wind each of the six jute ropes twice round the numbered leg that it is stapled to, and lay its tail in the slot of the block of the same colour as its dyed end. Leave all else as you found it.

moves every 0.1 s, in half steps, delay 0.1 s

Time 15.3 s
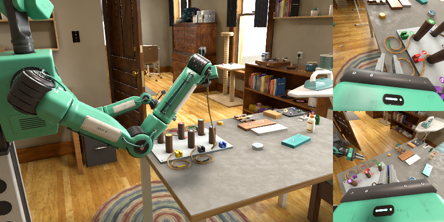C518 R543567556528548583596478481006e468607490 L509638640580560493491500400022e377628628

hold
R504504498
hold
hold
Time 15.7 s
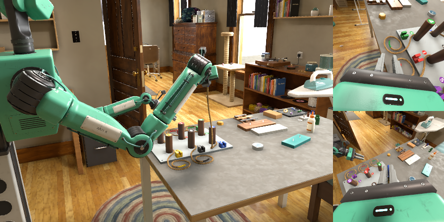C518 R543567556528548583596478480006e468607490 L509638640580560493491500400022e377628628

hold
hold
hold
hold
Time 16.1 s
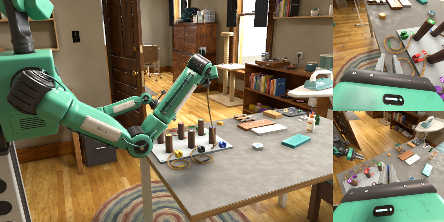C518 R543567556528548583596478480006e468607490 L509638640580560493491500400022e377628628

hold
hold
R497504503
R474504526
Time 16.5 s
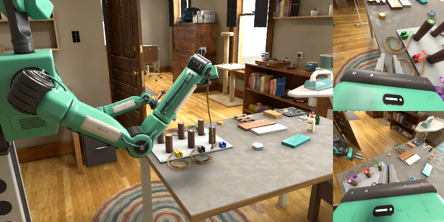C518 R543567556528548583596478480006e468607490 L509638640580560493491500400022e377628628

R449506555
R446506582
R459510596e473504544
R483516603e481492543
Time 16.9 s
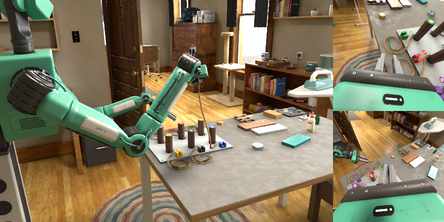C518 R533568570528548583596478480006e463610496 L509638640580560493491500400022e377628628

R507524602502498499500
R534530594
R556536585
R577536567
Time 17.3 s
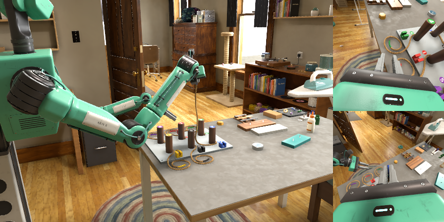C518 R536572591527547584596478481006e462605505 L509638640580560493491500400022e378628628

R594538546
R604536518
R606538493
R601538467
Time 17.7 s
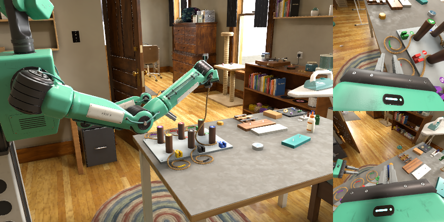C518 R555580599527547584596478482006e468592509 L509638640580560493491500400022e377628628

R594538444 L506504498500498500500
R578538423500502500500 L526514495500492500500
R561536408 L548524490500484500500
R537538399499504503500 L564530487500476500500
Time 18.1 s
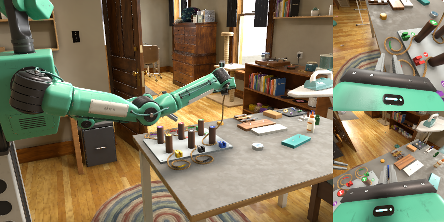C518 R572587587528547584596478481006e476582504 L513640640580560496496500400022e379629627

R517536397498508505500 L571532487502474499500
R487536399498508505500e478596440 L566532487502478499500
R464532407500508504500 L559532490500484500500
R440534421501508506500 L546530495500490500500
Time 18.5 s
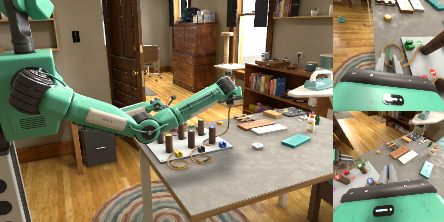C518 R572594565531549581595480476006e475594492 L526646637580560510512500401022e392629616

R424532439501506506500 L534526498
R407530466500506504500 L522522501
R401530493500506504500 L516518502
R403530522499506507500 L510512502
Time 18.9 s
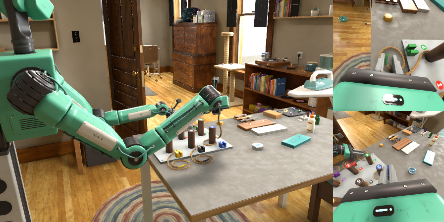C518 R554600554534550580594483470006e463616484 L533650637579560512515500401022e399626613

R409530546499508507500 L504506500500500500478
R424528570500508504500
R441528584500506504500e448522542 L503506501
R463528596500506504500e464504548
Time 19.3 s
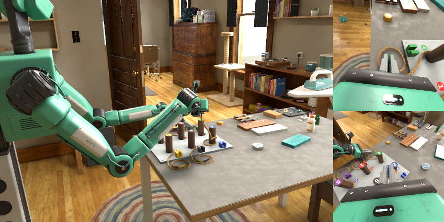C518 R536605565537552577593486465006e448627489 L533650637579560512515500401006e400626613

R487528601500508504500e478490555
R513528601500508504500e494474557
R539528594500508504500e512460554
R563528580500508504500e531448547
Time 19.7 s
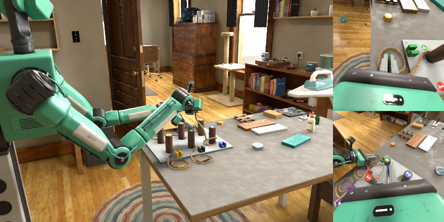C518 R535611586539554575591489460006e444624500 L533650637579560512515500401006e400626613

R583528562500508504500e544438537 L504502500
R599528538500508504500e556432524 L504480500
R607528510499510503500e561430511 L506450498500504500500
R606528478500510504500 L505422496502510499500
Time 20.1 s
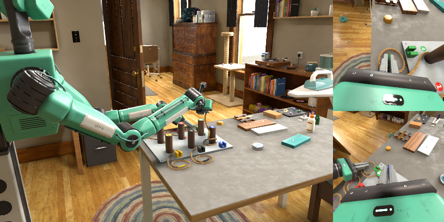C518 R552616598541555572589492455006e454610509 L534647637579560512515500401006e400625613

R599528451500508504500 L504408494501516497500e500484526
R583530425500508504500 L503402492499518498500e503482527
R565530409500510504500 L501404487499518498500
R545532398500510504500 L497400484499518498500
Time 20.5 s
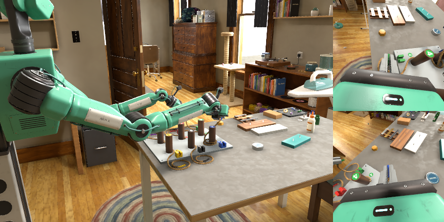C518 R571622587544557570586495450006e466598506 L533627635581559503504500400006e401622618

R526530395502508504500 L496402480499518498500
R510534393500508504500 L495404478501518497500
R504536394500508504500 L493406473501520497500e513474520
R507540395500508504500 L491404469499520498500e515474515
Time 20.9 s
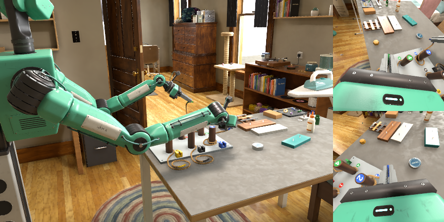C518 R574628564547558567583497444006e466607495 L531605631582557492490501400006e403616624

R514542400500508504500 L489406465499518498500e518472516
R519548418500508504500 L486408462499518498500e516472517
R521558438 L484412459499518498500e517470514
R515566465501502502500 L484414457499518498500e520470511
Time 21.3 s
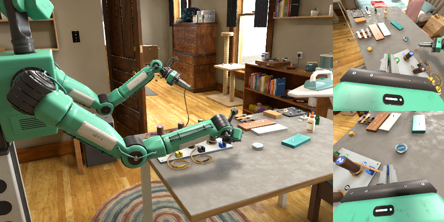C518 R576636545548559564580500440006e463615485 L527585624581555481477501403006e407610627

R509570485 L482418453499518498500e521470508
R504564498 L484430457499516498500e518474505
R504554500 L486444467499514498500e515478504
R502534499 L494472481500508500500
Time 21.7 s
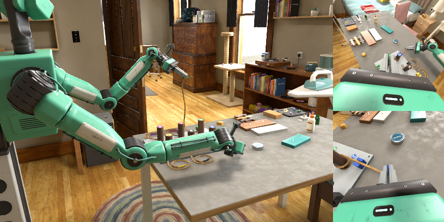C518 R578649542549559564580501439006e463616483 L523567614579554471465501406006e412603629

hold
hold
hold
hold
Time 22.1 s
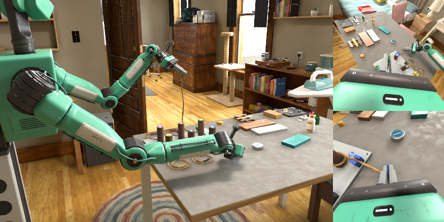C518 R578652542549559564579500439006e463616483 L522565613578554469463502407006e413601629

hold
hold
hold
hold
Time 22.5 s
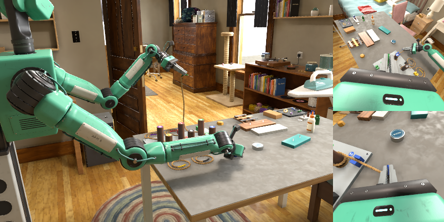C518 R578652542549560564579500439006e463616483 L522565613578554469463501407006e413601629

hold
hold
hold
hold
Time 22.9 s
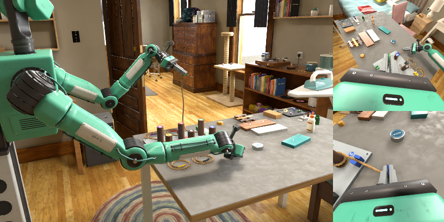C518 R578652542549560564579500439006e463616483 L522565613578554469463501407006e413601629

hold
hold
hold
hold
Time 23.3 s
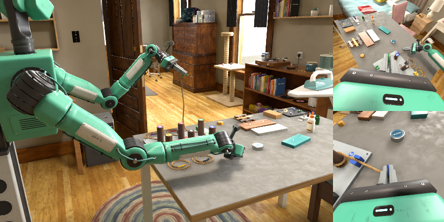C518 R578652542549560564579500439006e463616483 L522565613578554469463501407006e413601629

hold
R504504500500500500516 L501504493
L500504459
L501506421
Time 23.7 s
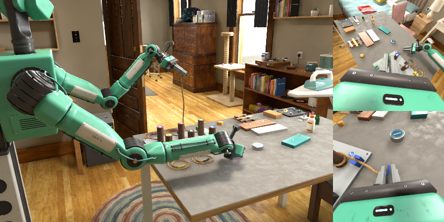C518 R578652542549560564579500439022e463616483 L522565612578554469463501407006e413602629

L518508401e520512456
L537510399e532504447
L558518412e538494447
R502502499 L576526430e540488450
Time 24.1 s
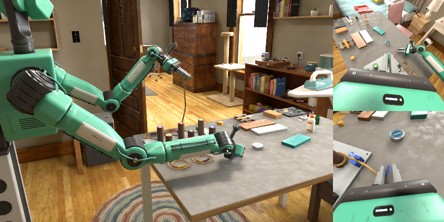C518 R578652542549559564579500439022e463616483 L526566591578554470463502407006e418603621

R500478496 L590534452e539478455
R493454490 L598536475e538470462
R475438482500502500500 L602538504e537460471
R452444475498502501500 L598536530e535454480
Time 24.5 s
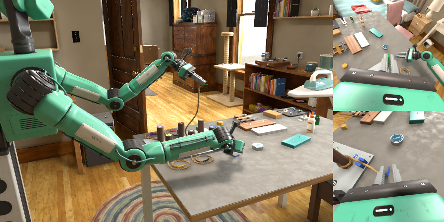C518 R576644540549559564579500439022e462617482 L546573582578555469462501407006e427598611

R430466469498504501500 L587536556e529450492
R418488466499504503500e427566468 L573536578502498499500e523450503
R409504465499504503500e420562467 L551538593
R409506465497504503500e418556472 L531538602
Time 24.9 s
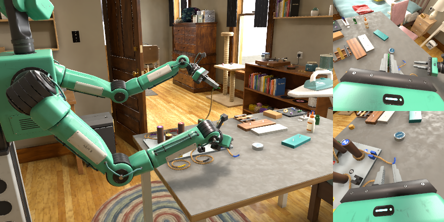C518 R560637533550561561577500437022e450629477 L563580594578555469462502408006e434587608

R406506464497506503500e415552476 L504536609
R409506465499506503500e415546476 L481536606500496500500
R409508465499504503500e415540476 L456536600
R414508467498504501500e420534476 L438534583500496500500
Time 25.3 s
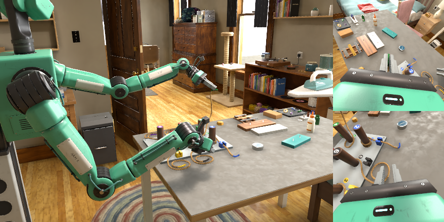C518 R540637526552562558574500433022e433640472 L562587615578555470463502407006e433583614

R429506472498504501500 L423534564
R447506479499502503500 L412530543501498502500
R471506489499502503500 L405530513499498503500
L404530485499498503500e414586522
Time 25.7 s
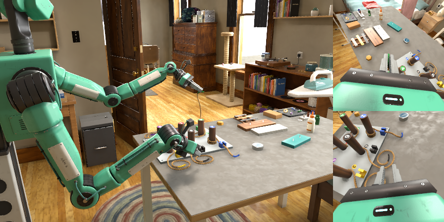C518 R525637520553563556573500431022e419645468 L543593628579555473466502406006e419597625

L412530457499498503500e421580504
L423530433499498503500e430572493
L443530414e447560479
L466530401501498502500e468550466
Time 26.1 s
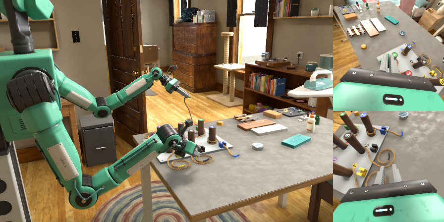C518 R525637520553564556572500431022e418645468 L525599618579556475468502405006e403614627

L493530394e492538456
L515530393499496503500e508528449
L539530403e526512443
L559530416e538500442
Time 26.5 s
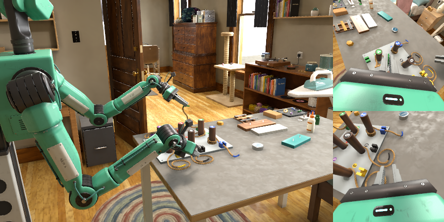C518 R525638520553564556572500431022e418646468 L524604596579557476471501404006e401622618

L579530435501496502500
L594530455
L601528482500496500500
L605530511500496500500
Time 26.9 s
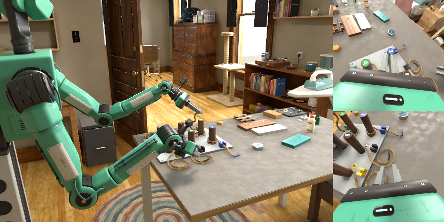C518 R525638520553564556572500431022e418645468 L541610583579558478473501404006e412618606

L596530541500496500500
L585528566500494500500
L562528589500494500500
L539528601501496502500
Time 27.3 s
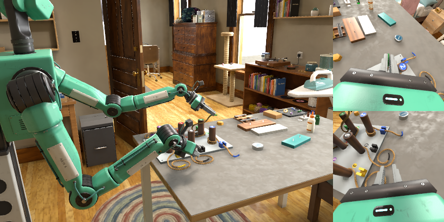C518 R525638520553564556572500431022e418645468 L560616592579558480475500403006e425605603

L511528611501496502500e501478532
L485528611501494502500e480506539
L462532604e458532549
L447530595500496500500e444546552
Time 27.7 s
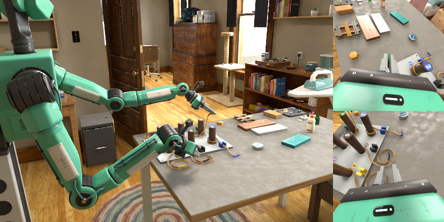C518 R525638520553564556572500431022e418645468 L560621614579559483478500402006e427598609

L438532583500496500500e434552550
L431534578e431552547
L434536579501498502500
L443538579499496503500
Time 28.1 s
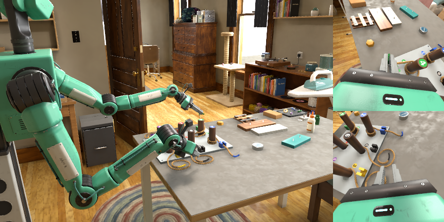C518 R525637520553564556572500431022e418645468 L546627632579559484480500402006e415607619

L459546572
L475556559501498502500
L489564535
L497568514
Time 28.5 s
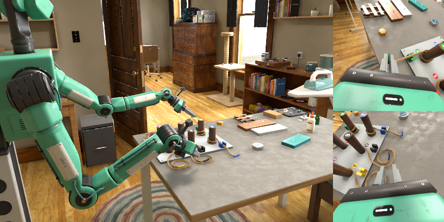C518 R525638520553564556572500431022e418645468 L538637646579560486482500402006e407611626

L500564504
L500554504
L500534504
L501516506
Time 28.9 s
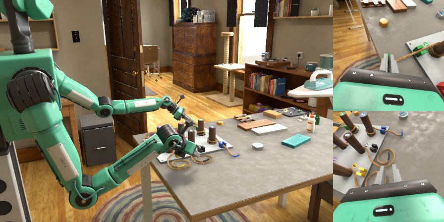C518 R525638520553564556572500431022e418645468 L538649646579560485482499402006e408612624

hold
hold
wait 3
R502504504
hold
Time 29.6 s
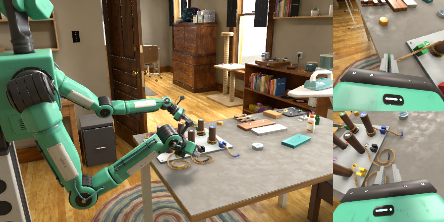C518 R525638520553564556572500431022e418645468 L538649646579560485482499402006e408612624

hold
hold
R516516517500506500500
R530528535500512500500e492496551
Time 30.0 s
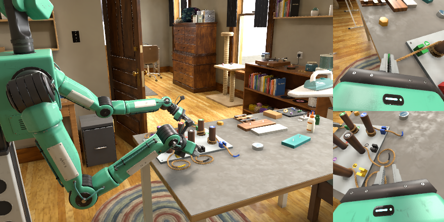C518 R525638520554564556572500431022e418645468 L538649646579560485482499402006e408612624

R540538548500516500500e488490579
R544540551500518500500
R541540545500516500500
R538536538499512498500
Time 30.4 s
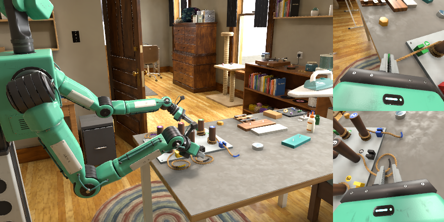C518 R533645530559564549564500423022e418643482 L538649646579560485482499402006e408612624

R530532529499508498500
R524528520
R518522512
R512518508
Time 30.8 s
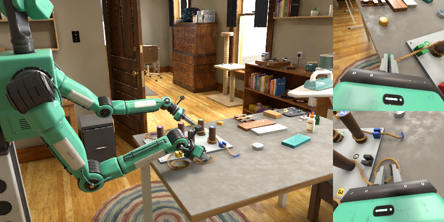C518 R539651536562563546560500420022e420641488 L538649646579560485482499402006e408612624

R507514506
R505508502
hold
R502504499500500500478 L500504509503498501516
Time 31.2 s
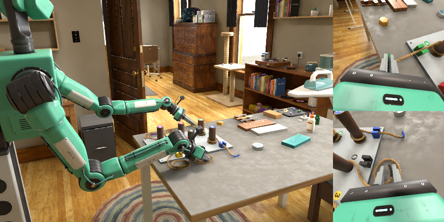C518 R540653537562563546560500420022e421640488 L538649646579560485482499402006e408612624

hold
hold
hold
R504500498 L506500498
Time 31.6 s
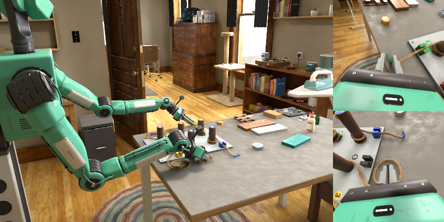C518 R540653537562563546560500420006e421641488 L537649647579560486483500401022e407612624

R504476498500498500500 L500478500e486510504
R503450501499494498500 L491452500e474514511
R499426503500486496500e523498488 L471438493e454526520
R497412503499478494500e533496481 L449440483
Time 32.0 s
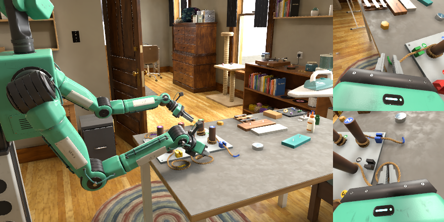C518 R540645537561563548563499422006e422640488 L535642647579560487483501401022e406613625

R495404504501474493500e538492482 L430462474499498503500
R493402505501474493500e541488484 L418488466499496503500
R488402507500474491500e542486486 L409502461499496503500
R483404507500474491500e542484491 L409504461499498503500
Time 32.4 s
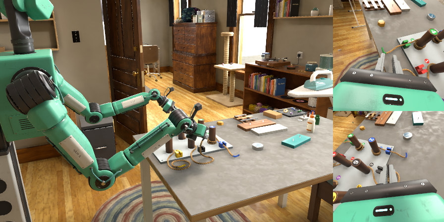C518 R538623538555559559575495435006e431638485 L518635642578561489486501401022e390622628

R480404509500474491500e541480495 L409506461501496502500
R476406510499474492500e542478497 L411508460501496502500
R471406513499474492500e543474499 L412506462500496504500
R466408512501474493500e542474501 L415506465
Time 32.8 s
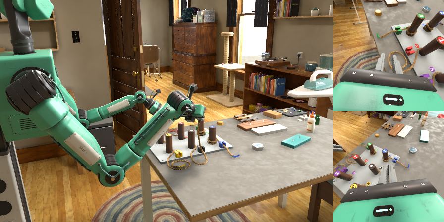C518 R533602541547556568586489450006e441633484 L498635634578562492489501401022e371631628

R464408511501474493500 L428506470499498503500
R460412513501474493500 L448506477499498503500
R456414515500474491500 L473504488
R454420515500474491500
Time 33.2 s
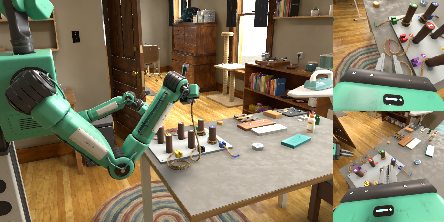C518 R524582543536553577593483467006e450627485 L484635629577564494492501400022e357634627

R461430515499478494500 L502504499
R468448512500484496500
R483472505501490497500
R496494502
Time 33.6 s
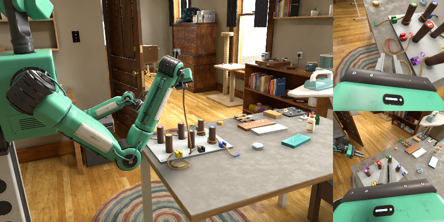C518 R515567547528551581596478481006e457620489 L483635629577564494491500400022e356635627

hold
hold
hold
hold
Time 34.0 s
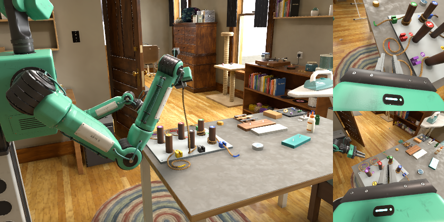C518 R515567547527551581596479482006e457619489 L483635629577564494491500400022e356635627

R503502497 L503504497
R505502496
hold
hold
